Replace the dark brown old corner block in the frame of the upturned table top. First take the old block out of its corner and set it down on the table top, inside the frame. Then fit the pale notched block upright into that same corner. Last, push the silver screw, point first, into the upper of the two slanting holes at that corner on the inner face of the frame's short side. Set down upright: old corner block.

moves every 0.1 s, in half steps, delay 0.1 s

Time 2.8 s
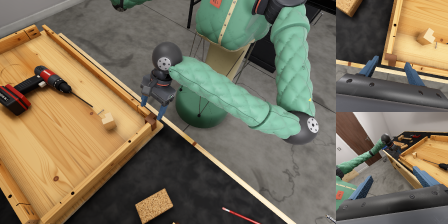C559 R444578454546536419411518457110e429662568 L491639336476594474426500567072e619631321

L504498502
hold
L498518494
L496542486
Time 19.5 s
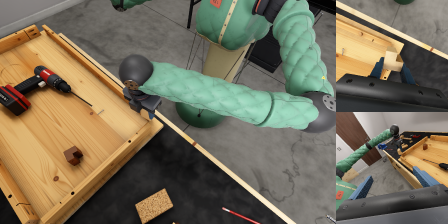C559 R444578454546536419411518458110e429662568 L488637333504600504583499445041e610601319

L514498500502524502500
L508498500500512500500
hold
L502498500500500500500
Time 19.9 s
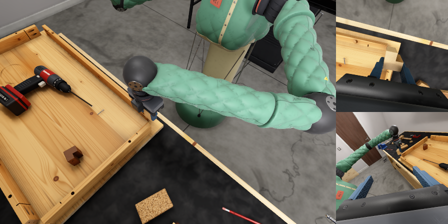C559 R445578454546536419411518457110e429662568 L490637333504600504574500433041e612602318

hold
L504504500
L504522500
L504540502
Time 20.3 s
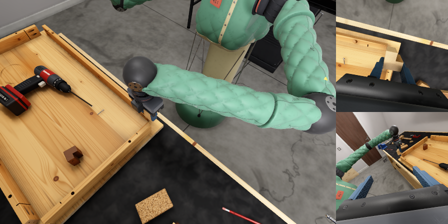C559 R445578454546536419411518457110e429662568 L490638333504600504574500433041e612602318

L504554500
L504556500
L504556500
L502548502
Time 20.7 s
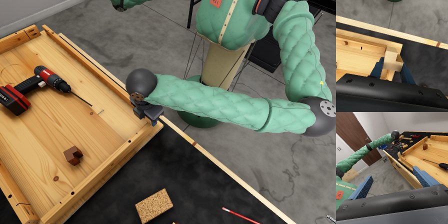C559 R444578454546536419411518457110e429662568 L490649333504600504574500433041e613607318

L502536500
L500522502
L498512502
L498506502
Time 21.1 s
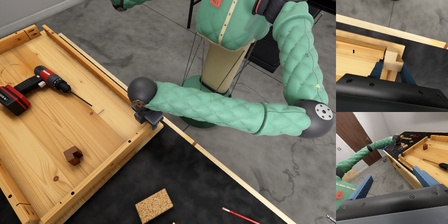C559 R445578454546536419411518457110e429662568 L490657333504600504574500433041e613611318

L500502500
hold
L502498500
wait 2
L502498500500500502523
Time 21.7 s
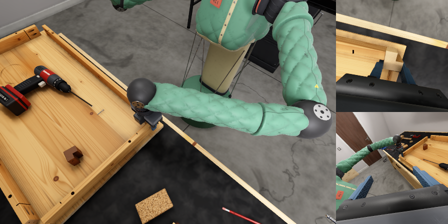C559 R445578454546536419411518457110e429662568 L489658333504600504574500433041e613611319

hold
hold
hold
L504486500
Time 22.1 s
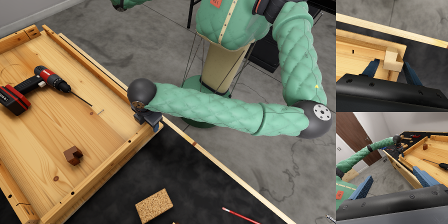C559 R444578454546536419411518457110e429662568 L489658333504600504574500433064e613612319

L502464500
L494440500
L482424504496500502500
L458434514490500508500
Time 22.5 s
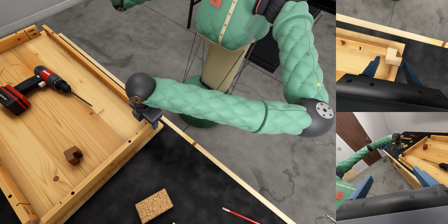C559 R445578454546536419411518457110e429662568 L488650333503600504575500433064e612609318

L426472528484502514500
L404508537480502518500e422498517
L396522539478500520500
L396520539478500520500
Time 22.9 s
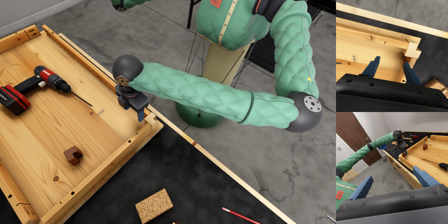C559 R444578454546536419411518457110e428662568 L469646340492599491574500433064e598605321

L398520539478500520500
L400518539478500520500
L402518539478502520500
L412516535480502520500
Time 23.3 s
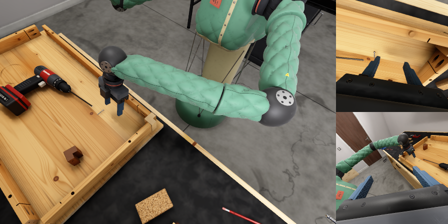C559 R445578454546536419411518457110e428662568 L451650347481596478574500433064e586605325

L432512526484500516500
L456508518490500510500
L480502508
hold
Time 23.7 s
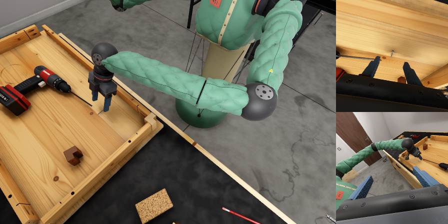C559 R444578454546536419411518457110e428662568 L438653352472591469574500432064e575606330

hold
hold
L504514502500502502460
L504532502500504502460
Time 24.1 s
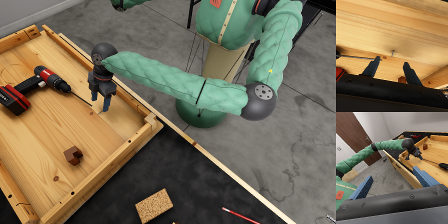C559 R445578454546536419411518458110e428662568 L438653352472591469574500432064e574607330

L504540500500502500462
L504534498
L504526500
L504516502
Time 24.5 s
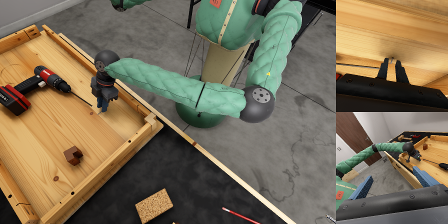C559 R444578454546536419411518457110e428662568 L438661352471591470573500431020e575610330

L502504502500502502500
hold
hold
L502498500500500500480
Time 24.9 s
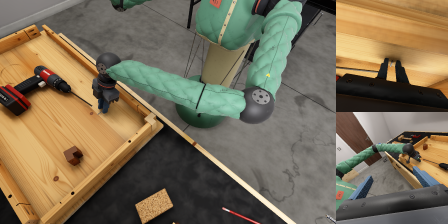C559 R445578454546536419411518457110e428662568 L438663352470591470572501431020e575612330

hold
hold
hold
hold
hold
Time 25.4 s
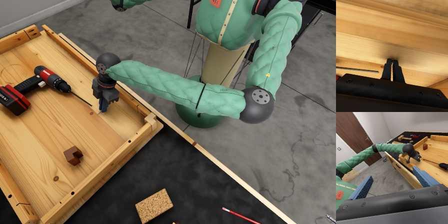C559 R445578454546536419411518457110e428662568 L438663352471591470572500431007e575612330

L504492500500498500500
L506474498500494500500
L506454496500490500500
L512450494502478498500
L516460492504466496500
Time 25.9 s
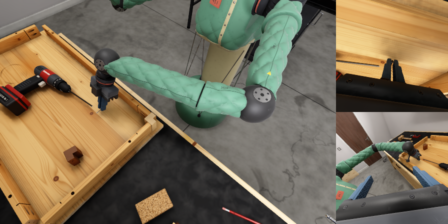C559 R444578454546536419411518457110e428662568 L438658351472591468576500435007e575609330

L518474490504460496500
L518482488502460496500
L520488488500460496500e472504514
L520488488500458496500e474506514
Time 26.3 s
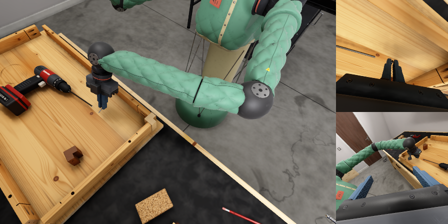C559 R444578454546536419411518457110e428662568 L442653349484592464591499458007e572606331

L520492490498460498500e474510514
L518490488496460498500
L518494488496460498500
L518494488494460500500
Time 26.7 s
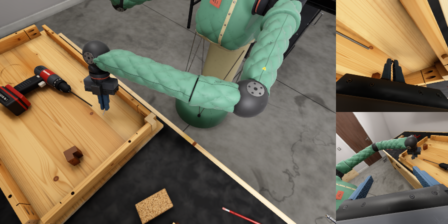C559 R445578454546536419411518457110e428662568 L445652347497592460599497486007e569606333

L520496488492460500500e476478512
L520494490492460500500e474448512
Re500504496 L518492490492460500500e472430514
L518494490490460500500e472432518
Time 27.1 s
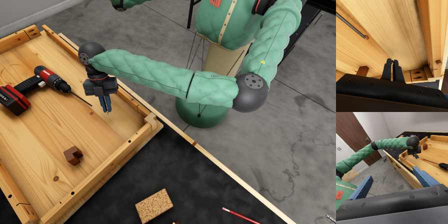C559 R444578454546536419411518457110e429662568 L448651344509590457599497515007e566601334

L518494488488462500500e468434522
L520494488488462502500e470430524
L520494490486462502500e468442526
L518494490484462502500e468454528
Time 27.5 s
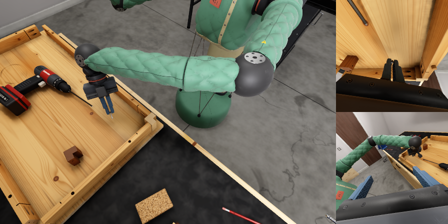C559 R444578454546536419411518457110e428662568 L452651342521586453591500541007e563585337

L518494490484464502500e466466528
L518492490482464502500e464462532
L518494488482464502500e464468532
L518494488480464504500e466480528
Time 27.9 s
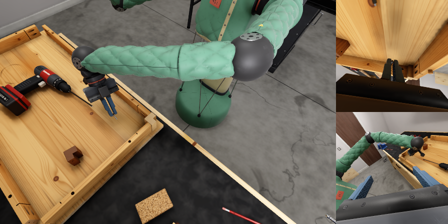C559 R444578454546536419411518457110e428662568 L455650339534580450575509565007e557572343

L518494490480466504500e464476532
L520492490478466504500e464480532
L518490490476468504500e464494528
L518494490476468504500e468512520
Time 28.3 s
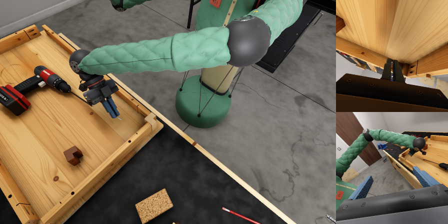C559 R445578454546536419411518457110e428662568 L458650337543574448559521578007e554567347

L518494488476468504500
L518494490474468504500e464502528
L518494490472470504500e460490536
L518490490470472504500e462492534
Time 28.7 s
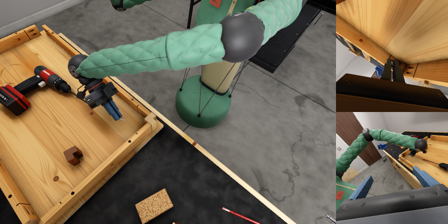C559 R445578454546536419411518458110e428662568 L461649334553566446540537584007e550566350

L518492490472474504500
L518492490470474506500
L518494490470474506500
L516494490468476506500
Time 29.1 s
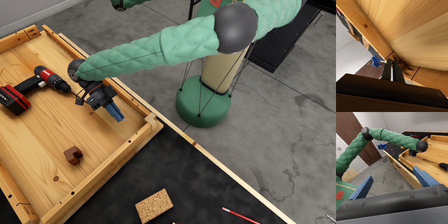C559 R445578454546536419411518457110e428661568 L464648332562555444520558579007e546563355

L516492490468476504500
L516492490466478504500e468518524
L518492490466478506500e464506532
L518492490464480506500e460498540
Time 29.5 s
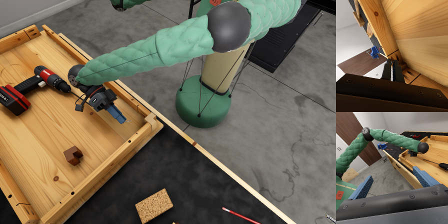C559 R444578454546536419411518457110e428662568 L467647330569545443508573568007e544564357

L516490490464480506500e458498544
L516492492464482506500e456502544
L516492490464482506500e458504544
L516492490464484506500e458508544
